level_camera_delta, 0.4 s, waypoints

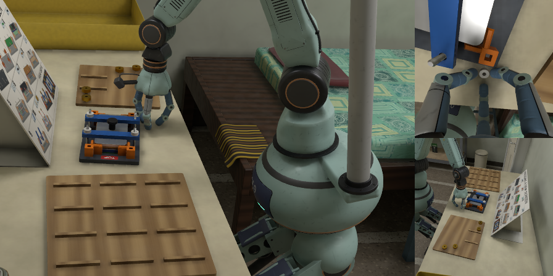R -62 822 1597, 0 100 0, 16 0 99, 27, tips 0 -21 146, 18 11 146, -19 11 146. Base. Camera 837, 5 47 88, 99 -11 0

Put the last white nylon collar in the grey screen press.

R500501500500500500490t500505499i495497499m505497499 B500500500
